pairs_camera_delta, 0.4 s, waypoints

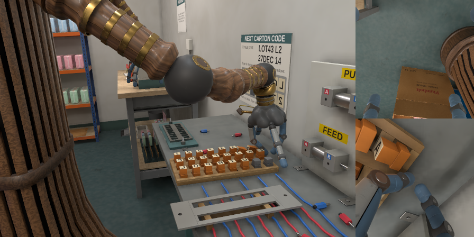R 338 117 988, 17 94 29, 98 -17 -5, 7, tips 0 -14 179, 146 0 158, 0 13 179, -145 0 158. L -201 -227 1609, 5 95 30, 93 7 -37, 195, tips 0 110 179, 110 0 179, 0 -110 179, -110 0 179. Base. Camera 1271, -5 -95 -30

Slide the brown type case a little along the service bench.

R: position x=-5 y=-41 z=-13 rotation rx=-0.1 ry=-0.1 rz=+0.3 grip=+12 thumb thumb_x=+0 thumb_y=-10 thumb_z=+5 index index_x=+0 index_y=+0 index_z=+0 middle middle_x=+0 middle_y=+0 middle_z=+0 ring ring_x=-1 ring_y=+0 ring_z=-1 | L: position x=+0 y=+0 z=+0 | base forward=+0 left=+0 turn_left=+0.0
